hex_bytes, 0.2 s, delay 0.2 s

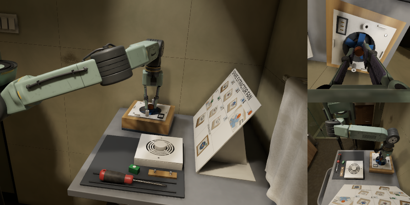R 15 426 995, 0 100 0, -100 0 -5, 24. Base. Camera 522, 3 39 92, 100 -7 0

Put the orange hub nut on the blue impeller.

800800800800800800B4D800800800
